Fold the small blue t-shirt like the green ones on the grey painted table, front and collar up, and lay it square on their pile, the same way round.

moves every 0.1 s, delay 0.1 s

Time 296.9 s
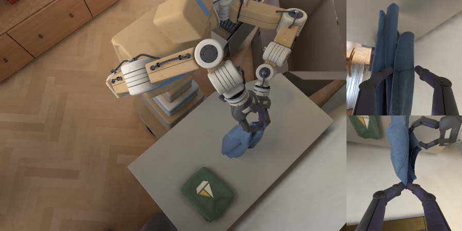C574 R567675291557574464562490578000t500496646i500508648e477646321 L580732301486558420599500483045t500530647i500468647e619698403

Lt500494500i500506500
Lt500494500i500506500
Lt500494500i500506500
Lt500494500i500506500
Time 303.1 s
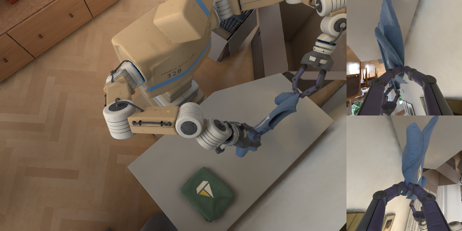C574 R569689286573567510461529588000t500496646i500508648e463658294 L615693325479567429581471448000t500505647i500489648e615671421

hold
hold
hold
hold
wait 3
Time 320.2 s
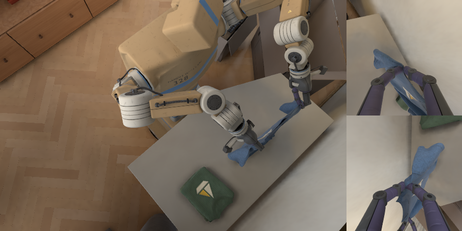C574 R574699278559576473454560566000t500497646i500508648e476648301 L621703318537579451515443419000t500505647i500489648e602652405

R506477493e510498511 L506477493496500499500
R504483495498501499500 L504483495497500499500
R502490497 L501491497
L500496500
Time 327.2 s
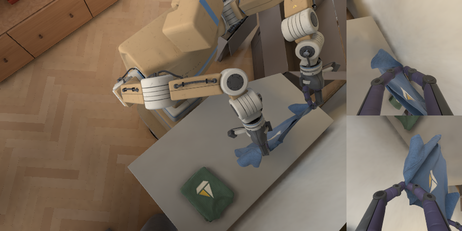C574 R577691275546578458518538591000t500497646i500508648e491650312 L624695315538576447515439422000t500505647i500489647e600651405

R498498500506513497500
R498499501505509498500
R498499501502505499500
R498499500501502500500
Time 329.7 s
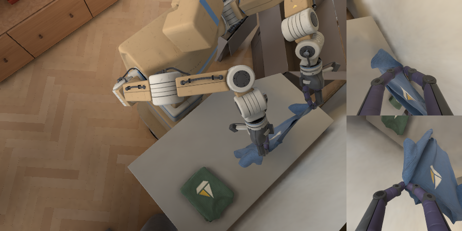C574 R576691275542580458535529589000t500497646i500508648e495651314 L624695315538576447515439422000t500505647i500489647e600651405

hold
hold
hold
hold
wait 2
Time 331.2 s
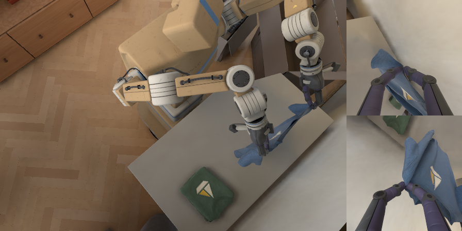C574 R576691275543579457528533590000t500497646i500508648e493651313 L624695315538576447515439422000t500505647i500489647e600651405

R498499500492484504500
R498499500492484504500
R498499501491484505500
R498499500491484505500e492497497
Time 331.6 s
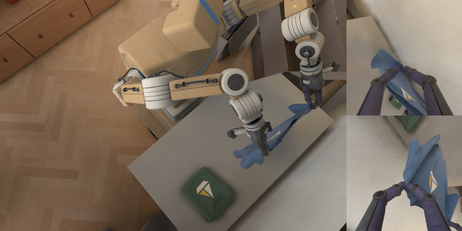C574 R576691275547578459508543590000t500497646i500508648e489649311 L624695315538576447514439422000t500505647i500489647e600651405

R498499500492483505500
R498499500492483505500
R498499500492484504500
R498498501491484504500
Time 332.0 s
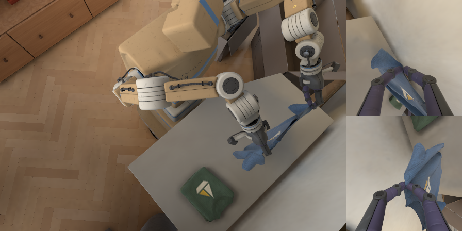C574 R577692275551577462480554582000t500497646i500508648e485648309 L624695315538576447514439422000t500505647i500489647e600651405

R498498501491484505500
R498499500492484505500
R498499500491484505500
R498499500491484505500e499502494
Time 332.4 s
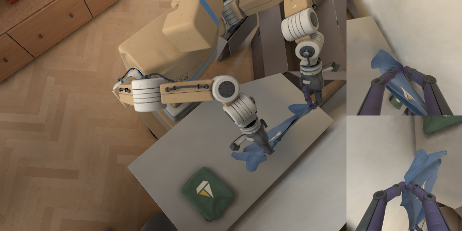C574 R576691275555576465459561568000t500497646i500508648e482647308 L624695315538576447514439422000t500505647i500489647e600651405

R498498500490485506500
R499499500490486506500
R499499501489486506500e503502498
R498498501489486506500
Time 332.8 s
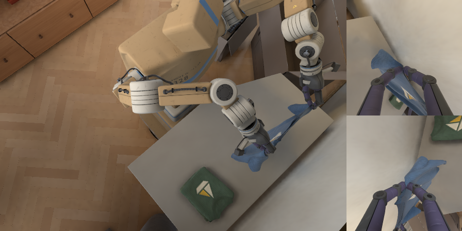C574 R577692275555576466440565548000t500497646i500508648e482647307 L624695315538576447514439422000t500505647i500489647e600651405

R498498500489486506500
R498499501489485506500
R499499501489485506500e503503497
R498499500489486506500
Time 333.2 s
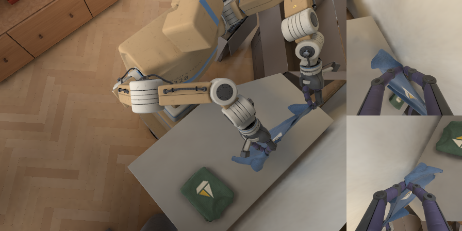C574 R576691275556576466427564523000t500497646i500508648e482647307 L624695315538576447514439422000t500505647i500489647e600651405

R499499500489486506500
R498499501489486506500e503503498
R498498501490486506500t500523486
R498499500490486506500
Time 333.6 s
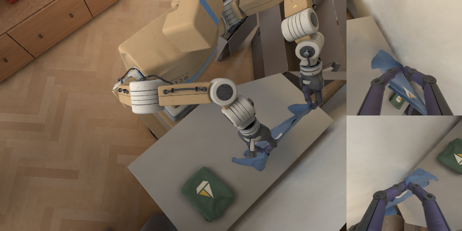C574 R576692275556576466419559498000t500497646i500508648e482648307 L624695315538576447514439422000t500505647i500489647e600651405

R499499500489486506500
R498499501489486506500e503502498
R498498501491488505500
R498499500494491504500
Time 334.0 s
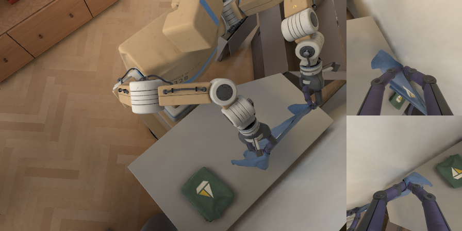C574 R576691275556576466417549473000t500497646i500508648e482648306 L624695315538576447514439422000t500505647i500489647e600651405

R499499500497496502500
hold
hold
hold
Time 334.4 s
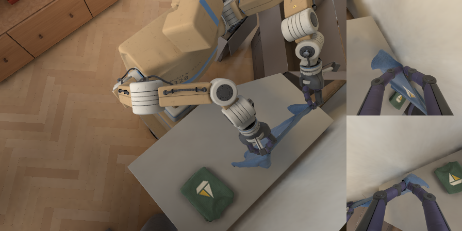C574 R576691275556576466417545467000t500497646i500508648e482648307 L624695315538576447514439422000t500505647i500489647e600651405

hold
hold
hold
hold
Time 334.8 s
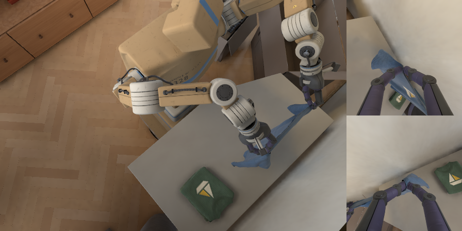C574 R576692275555576466417546467000t500497646i500508648e482648307 L624695315538576447514439422000t500505647i500489647e600651405

hold
hold
hold
hold
hold
hold
hold
R498499501
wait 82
R499499500 L499499500
R501499497 L501499497499500500500
R504500494499500499500 L505500494
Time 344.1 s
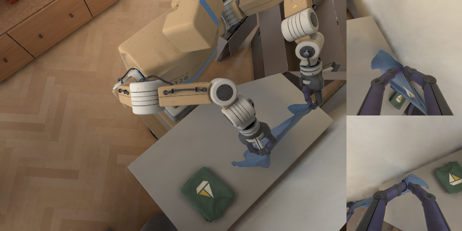C574 R577692274556576466417546467000t500497646i500509648e482648307 L624695314538576447515438423000t500505647i500489647e600651404

R508502490498499498500 L509502490498501499500
R511502487498499497500 L511503487498501498500
R512502485499499497500 L512502486498501498500
R512502485499500497500 L512502486498501498500
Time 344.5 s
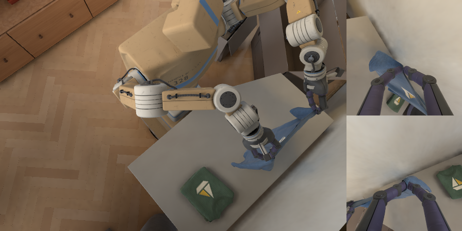C574 R581693269558574465419547465000t500498646i500509648e485650305 L629696309538574445513437424000t500505647i500489647e601653401

R512503485498500497500 L512502486497501498500
R512503486498499497500 L513503486497501498500
R512503485498499496500 L513502486497501498500
R512502485498500496500 L512503485
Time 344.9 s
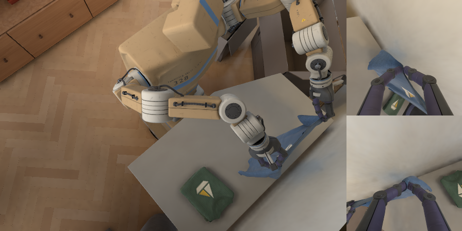C574 R586694263561571464421549464000t500498646i500509648e488653303 L634698303539572442511434426000t500505647i500489647e602655398

R512502485498500497500 L512503485498502499500
R511502486498499497500 L512502486497502498500
R510502489 L510501489
R506501492499500498500 L506500493498500499500
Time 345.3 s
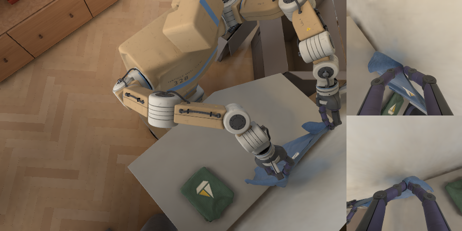C574 R592696256564567463423552462000t500498646i500509648e494658300 L640699296539569439508432428000t500505647i500489647e603660392

R502499496 L502500497
L500499500
hold
R498499501
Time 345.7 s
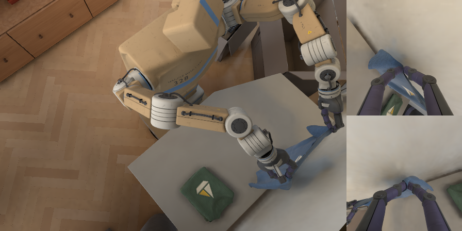C574 R593696255565567463424552462000t500498646i500509648e494659300 L641700295539568438508431428000t500505647i500489647e603660392

hold
hold
L498499501
hold
